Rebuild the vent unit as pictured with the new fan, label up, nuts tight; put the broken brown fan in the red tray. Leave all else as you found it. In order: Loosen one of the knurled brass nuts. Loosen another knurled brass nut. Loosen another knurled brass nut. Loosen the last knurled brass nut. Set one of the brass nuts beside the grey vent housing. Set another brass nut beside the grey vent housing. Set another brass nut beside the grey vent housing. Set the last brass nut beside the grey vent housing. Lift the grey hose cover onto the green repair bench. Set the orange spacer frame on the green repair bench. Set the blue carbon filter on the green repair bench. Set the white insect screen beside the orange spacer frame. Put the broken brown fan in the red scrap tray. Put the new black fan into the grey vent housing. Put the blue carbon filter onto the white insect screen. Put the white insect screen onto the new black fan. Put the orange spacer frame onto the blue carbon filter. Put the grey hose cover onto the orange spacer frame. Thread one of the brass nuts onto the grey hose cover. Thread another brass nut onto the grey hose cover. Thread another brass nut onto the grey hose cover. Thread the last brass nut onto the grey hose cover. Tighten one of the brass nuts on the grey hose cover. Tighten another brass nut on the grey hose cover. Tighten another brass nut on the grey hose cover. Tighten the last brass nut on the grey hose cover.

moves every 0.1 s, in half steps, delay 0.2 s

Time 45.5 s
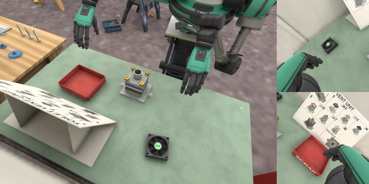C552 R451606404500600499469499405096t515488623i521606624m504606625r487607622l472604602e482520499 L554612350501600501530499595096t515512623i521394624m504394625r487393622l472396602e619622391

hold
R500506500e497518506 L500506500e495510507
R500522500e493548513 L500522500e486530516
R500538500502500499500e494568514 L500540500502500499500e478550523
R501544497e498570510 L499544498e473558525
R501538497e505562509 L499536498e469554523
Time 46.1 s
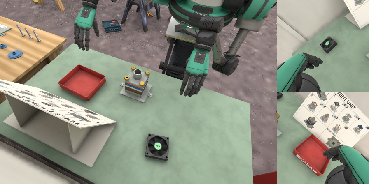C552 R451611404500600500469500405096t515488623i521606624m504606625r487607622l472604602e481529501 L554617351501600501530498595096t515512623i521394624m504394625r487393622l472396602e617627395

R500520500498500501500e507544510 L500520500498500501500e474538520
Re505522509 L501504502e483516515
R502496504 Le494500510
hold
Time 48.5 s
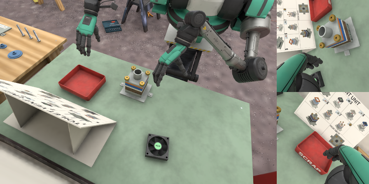C552 R451616404500600499469499405096t515488623i521606624m504606625r487607622l472604602e481538503 L542611352535584460593466509096t515512623i521394624m504394625r487393622l472396602e621596356

L555462472515524468500e541390474
L558454472518518473500e542394485
L559446474519512479500e545398495
L556438478519508485500e545402504
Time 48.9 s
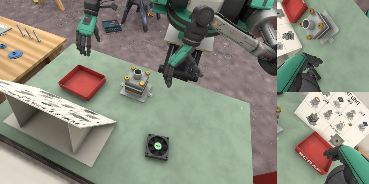C552 R451616404500600499469499405096t515488623i521606624m504606625r487607622l472604602e481538503 L552604346546578458583445490096t515512623i521394624m504394625r487393622l472396602e627578351

L553434484522506491500e544412511
L546430490521504496500e542420516
Re500500500 L542432494519502502500e540430520
L535434498518500504500e536440522
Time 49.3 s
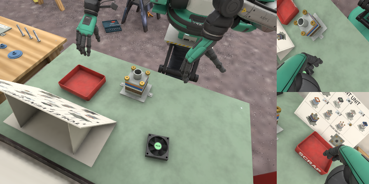C552 R451616404500600499469499405096t515488623i521606624m504606625r487607622l472604602e481538503 L566589342551580468576441475096t515512623i521394624m504394625r487393622l472396602e639553353

L530440501517500507500e533452521
L524446503514500509500e529458521
L520454503511500508500e525468518
L515464503508500507500e516476514
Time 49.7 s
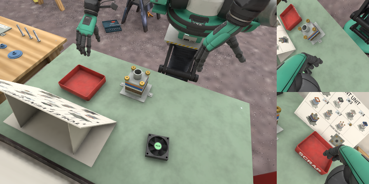C552 R451616404500600499469499405096t515488623i521606624m504606625r487607622l472604602e481538503 L572576343547586478579448467096t515512623i521394624m504394625r487393622l472396602e646542357

L510474502505500504500e513482511
L505486502504500503500e505490506
hold
hold
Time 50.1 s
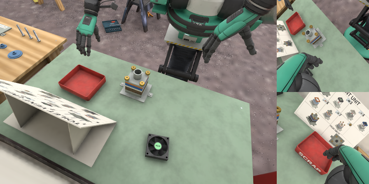C552 R451616404500600499469499405096t515488623i521606624m504606625r487607622l472604602e481538503 L574570343543588481581453465096t515512623i521394624m504394625r487393622l472396602e649538360

hold
hold
R503502496502496499500e491512500
R510506493506488499500e481528498
R516510487510480497500e470542495
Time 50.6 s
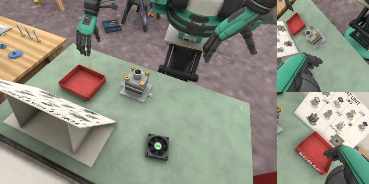C552 R451616404500600499469499405096t515488623i521606624m504606625r487607622l472604602e482538503 L574570343543588482581453465096t515512623i521394624m504394625r487393622l472396602e649538360

R524510481512470496500e462556488
R533508472514460497500e455568478
R542504467515452499500e450574465
R547494465516442501500e448574448
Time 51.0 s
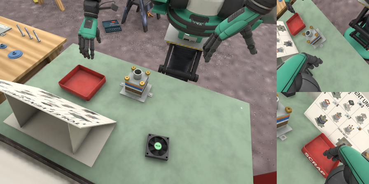C552 R455618401501600506484506402096t515488623i521606624m504606625r487607622l472604602e476547502 L574570343543588482581453465096t515512623i521394624m504394625r487393622l472396602e649537360

R551480463518434504500e448566430
R551470463519428506500e451556417
R546458467519426510500e458542409
R542450472518426513500
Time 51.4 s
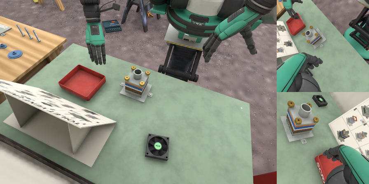C552 R464616394495598518525518405096t515488623i521606624m504606625r487607622l472604602e465562492 L574570343543588482581453465096t515512623i521394624m504394625r487393622l472396602e649538360

R535446477517430516500
R527442482515438517500e482502417
R520446487513446516500e490490429
R514454493511458512500e494486445
